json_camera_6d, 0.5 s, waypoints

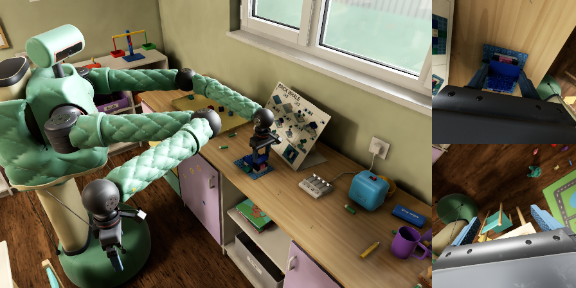R -277 299 894, 3 81 58, 24 56 -79, 110. L 210 61 1460, 3 81 58, -82 36 -45, 62. Camera 1712, -3 -81 -58
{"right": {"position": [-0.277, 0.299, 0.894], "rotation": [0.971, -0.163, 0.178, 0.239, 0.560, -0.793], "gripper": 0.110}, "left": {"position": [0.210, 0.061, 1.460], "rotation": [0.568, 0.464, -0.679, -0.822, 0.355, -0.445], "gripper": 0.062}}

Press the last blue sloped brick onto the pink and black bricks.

{"right": {"position": [-0.277, 0.299, 0.894], "rotation": [0.971, -0.163, 0.178, 0.239, 0.560, -0.793], "gripper": 0.110}, "left": {"position": [0.210, 0.074, 1.471], "rotation": [0.569, 0.464, -0.679, -0.822, 0.355, -0.445], "gripper": 0.053}}
